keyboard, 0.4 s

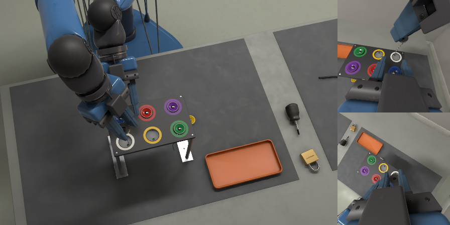R -64 839 332, 39 88 -25, -54 0 -84, 27. L -73 895 393, 20 56 -81, -97 0 -23, 44. Camera 1128, 3 91 40, 100 -3 0

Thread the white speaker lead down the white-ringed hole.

R> d7 f30 w2 k1 q16 l4 x26 L> d1 f2 w18
